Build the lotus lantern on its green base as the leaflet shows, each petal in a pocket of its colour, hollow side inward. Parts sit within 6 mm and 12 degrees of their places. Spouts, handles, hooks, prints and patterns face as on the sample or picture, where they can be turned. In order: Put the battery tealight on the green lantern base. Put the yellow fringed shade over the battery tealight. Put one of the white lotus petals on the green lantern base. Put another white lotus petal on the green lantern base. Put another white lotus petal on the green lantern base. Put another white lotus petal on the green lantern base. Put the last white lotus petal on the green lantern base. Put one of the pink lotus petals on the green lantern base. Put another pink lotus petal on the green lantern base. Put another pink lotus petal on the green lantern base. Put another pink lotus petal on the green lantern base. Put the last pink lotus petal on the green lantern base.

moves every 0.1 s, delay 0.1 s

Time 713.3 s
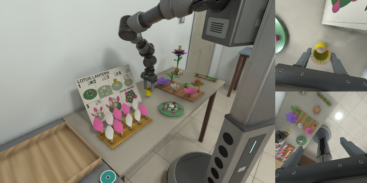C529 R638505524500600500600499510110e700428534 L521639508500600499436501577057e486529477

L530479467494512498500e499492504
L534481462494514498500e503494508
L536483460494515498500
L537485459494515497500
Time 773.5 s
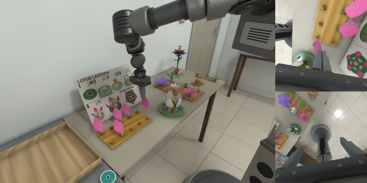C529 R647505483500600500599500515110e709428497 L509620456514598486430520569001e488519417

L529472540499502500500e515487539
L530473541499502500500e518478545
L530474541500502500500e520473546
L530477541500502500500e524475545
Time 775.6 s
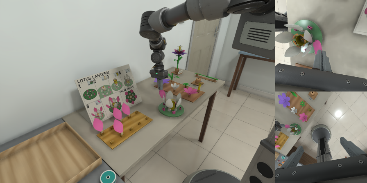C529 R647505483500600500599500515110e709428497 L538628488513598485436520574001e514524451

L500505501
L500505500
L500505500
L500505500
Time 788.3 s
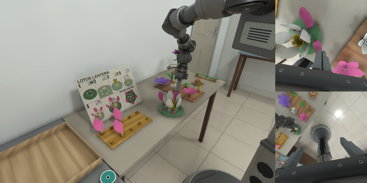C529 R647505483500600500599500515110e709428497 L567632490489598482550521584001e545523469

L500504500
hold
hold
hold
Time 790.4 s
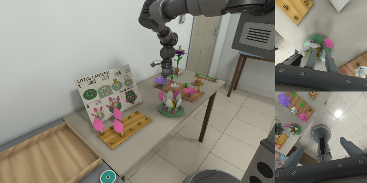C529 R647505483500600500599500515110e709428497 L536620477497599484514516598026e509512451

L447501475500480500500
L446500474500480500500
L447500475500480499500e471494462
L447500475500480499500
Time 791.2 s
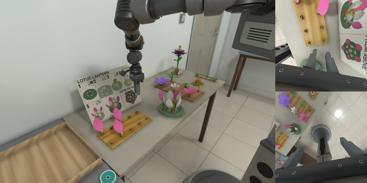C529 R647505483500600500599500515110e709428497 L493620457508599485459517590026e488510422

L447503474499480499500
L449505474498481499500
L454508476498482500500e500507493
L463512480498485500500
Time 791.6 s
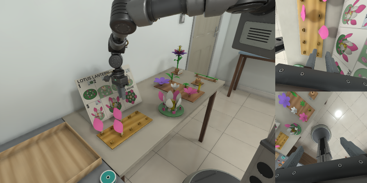C529 R647505483500600500599500515110e709428497 L473622446513598486437519575026e486513415

L475515486499490500500
L487515491499495500500
L495509496500498500500
hold
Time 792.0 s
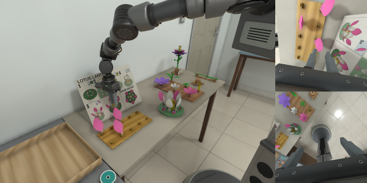C529 R647505483500600500599500515110e709428497 L466627442515598486430521569026e488518417

hold
hold
L502508498500500501500
L504516496
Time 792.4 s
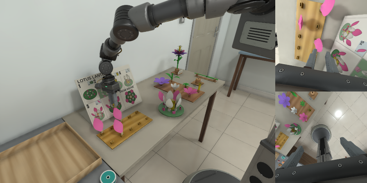C529 R647505483500600500599500515110e709428497 L466628442515598487430520568026e488519417

L504519496499500501500
L503515498
L502509499
L501503499
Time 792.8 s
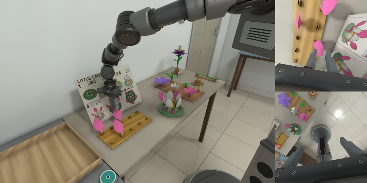C529 R647505483500600500599500515110e709428497 L467635441514598486430520568026e490523418

hold
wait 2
L500500500500500500474
hold
hold
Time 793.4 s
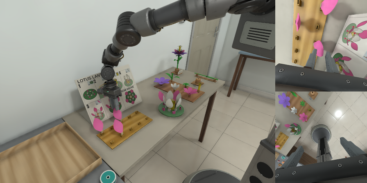C529 R647505483500600500599500515110e709428497 L467635441514598486430520568026e490523418

hold
hold
hold
L500497500
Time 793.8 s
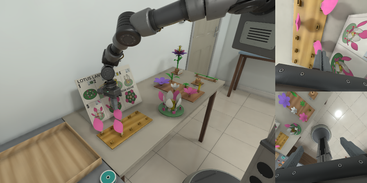C529 R647505483500600500599500515110e709428497 L467635441514598486430520568001e490523418

L500492500
L501485500
L502479500
L508475500502506499500
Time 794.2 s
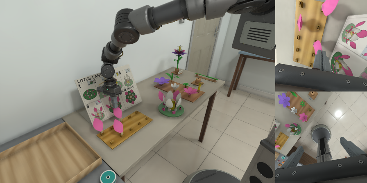C529 R647505483500600500599500515110e709428497 L467629441514598486430520568001e488519415

L518475499504519498500
L527478498507530497500
L531481499508535497500
L533484499508536497500e492478482
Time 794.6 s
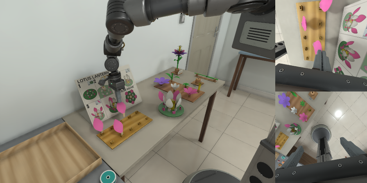C529 R647505483500600500599500515110e709428497 L476621440512599489458515589001e482509406

L534486499508537498500
L535488499507537498500
L535489499507537498500
L535490499507537499500e498499489
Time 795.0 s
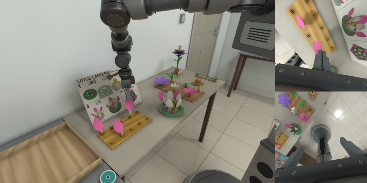C529 R647505483500600500599500515110e709428497 L490615440510599494508506600001e480503401

L535490499507537499500e498499490
L535491499507536500500
L535491499506536500500
L535490499506537501500
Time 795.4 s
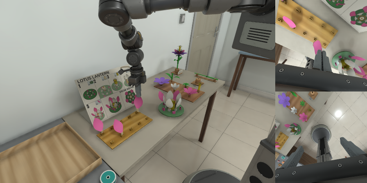C529 R647505483500600500599500515110e709428497 L504612440508600498556497583001e480502398

L535491499506538501500
L535491498506537501500
L535491498506537502500e502498511
L535490499506537503500e503496517
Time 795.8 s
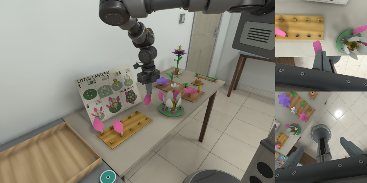C529 R647505483500600500599500515110e709428497 L518608439506600503590493543001e480502401

L535490500505537503500e504499520
L536490499505537503500
L535491499504537504500e506510521
L535491499504537504500
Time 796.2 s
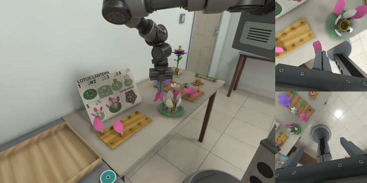C529 R647505484500600500599500515110e709428497 L532604439504600508600497493001e482503409

L535491499504537505500
L535491499505536505500
L535493500504536505500
L534501501504537506500
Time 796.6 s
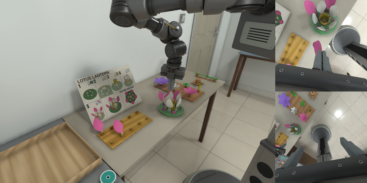C529 R647505483500600500599500515110e709428497 L546601439502599513583506445001e488506424

L530512502503537507500
L524522504503537507500e526528530
L515529505503536507500e516530511
L508534505503535507500e507533494
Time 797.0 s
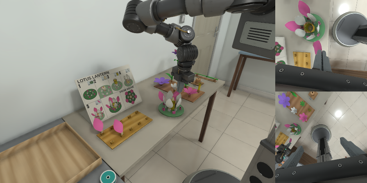C529 R647505484500600500599500515110e709428497 L556608441500599517544515411001e498517436

L502535505503533507500e502532483
L500535505503526506500e499529479
L499532505502513503500
L500527505
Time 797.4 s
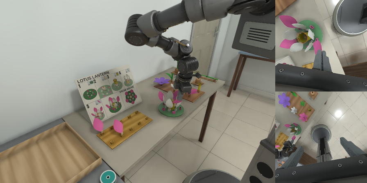C529 R647505483500600500599500515110e709428497 L557622442498598520510520403001e498529430

L499520504
L499511503500500500500
L499505501
L501501500
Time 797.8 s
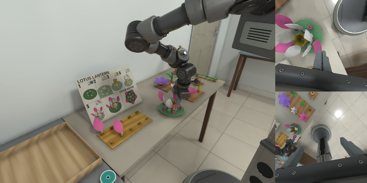C529 R647505483500600500599500515110e709428497 L556628444498598520509520402001e498532427

hold
hold
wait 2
L500502499
L500503499500501500500
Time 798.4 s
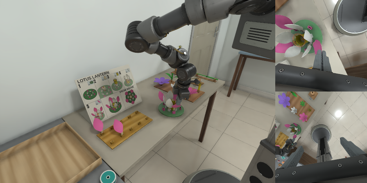C529 R647505483500600500599500515110e709428497 L556628444498598520509520403001e498532426

L500505499
L500505499
L500505500
L500505500
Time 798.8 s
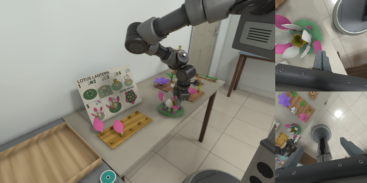C529 R647505483500600500599500515110e709428497 L556630443498598520508520402001e498534425

L500505500
L500505500
L500505500
L500505500
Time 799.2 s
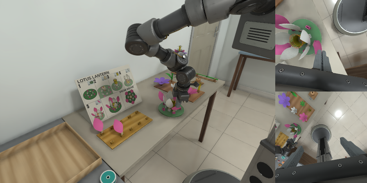C529 R647505483500600500599500515110e709428497 L556632443498598520508520402001e499535424

hold
L500501500
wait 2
L500500500500500500525
hold
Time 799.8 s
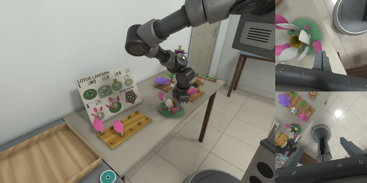C529 R647505483500600500599500515110e709428497 L556633443498598520509520402001e499535424

hold
hold
hold
hold
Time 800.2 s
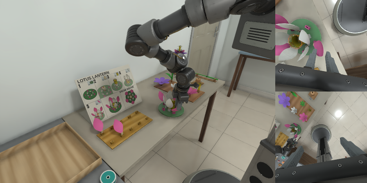C529 R647505483500600500599500515110e709428497 L556633443498598520509520402026e499535424

L501494499
L501484497
L493475493500498499500
L480472488498496498500
L464475485496492497500
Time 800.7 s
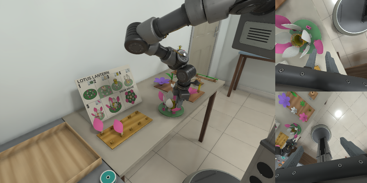C529 R647505484500600500599500515110e709428497 L555626442499598520510520403026e495529422

L452484483494489496500
L444492482494487495500
L442496483494487495500e477470446
L442498484493487495500e483472454
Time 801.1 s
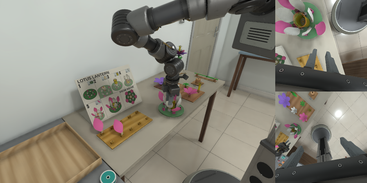C529 R647505483500600500599500515110e709428497 L536620435502599512526511404026e483517401

L443499485493487496500e489477461
L442500485493487496500e493482466
L442500484492487497500
L442500484492487497500
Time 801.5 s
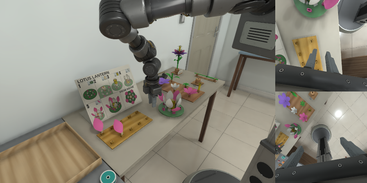C529 R647505483500600500599500515110e709428497 L512620429507600504543500410026e480509388

L442500484492487497500
L442501484492486497500
L442502484492486498500
L446505485492488499500
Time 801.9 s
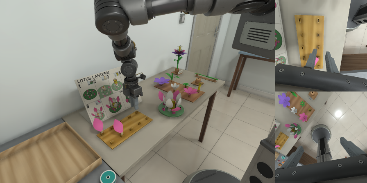C529 R647505483500600500599500515110e709428497 L489620422512599494559488420026e479507384

L451510485493489499500
L464513488494491499500
L476516490496494500500
L488514495
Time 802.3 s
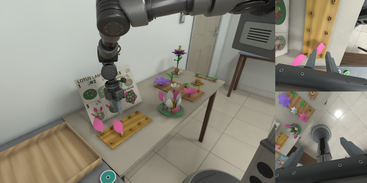C529 R647505483500600500599500515110e709428497 L471624416515598487569480431026e480511389

L496508497
hold
hold
hold
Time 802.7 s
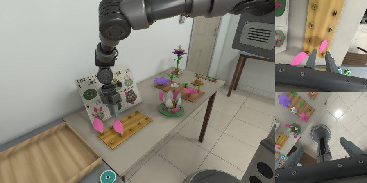C529 R647505483500600500599500515110e709428497 L470627415515598487570480432026e480512390

L502509499499499500500
L503517498
L504519498
L502515498500500501500
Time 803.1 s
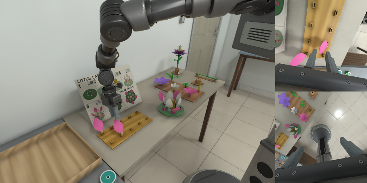C529 R647505483500600500599500515110e709428497 L470631415515598486571479432026e481515392

L502509498
L501503499
hold
hold
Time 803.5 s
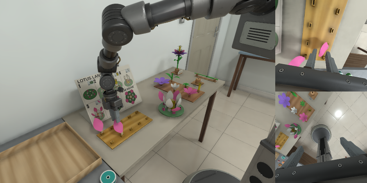C529 R647505483500600500599500515110e709428497 L471635414514598486571480432026e482517392

hold
L500500500500500500474
hold
hold
hold
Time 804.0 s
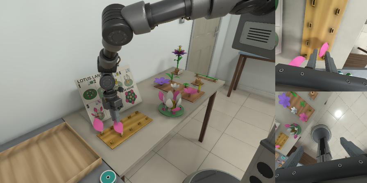C529 R647505483500600500599500515110e709428497 L471635414514598486571480432008e482517392

hold
hold
L500497500
L500493500e498492500
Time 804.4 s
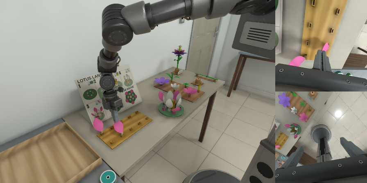C529 R647505483500600500599500515110e709428497 L471635414514598486571480432001e482517392

L500486501
L502479501
L508477505500497500500
L518478513500491501500
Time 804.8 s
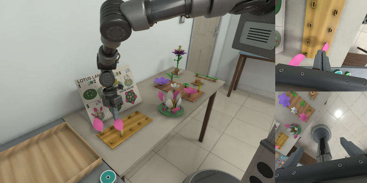C529 R647505483500600500599500515110e709428497 L471628415514598486571480433001e480511390

L526483520500485501500
L532487524501482501500
L535492525501480501500
L536495526501480501500
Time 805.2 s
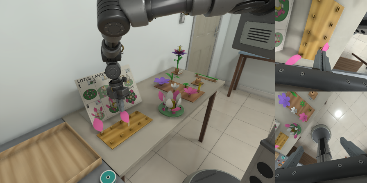C529 R647505483500600500599500515110e709428497 L482622423515598490584482448001e480509388

L535496526501480500500
L535497526501480500500
L535498526500480500500
L536499526500480500500
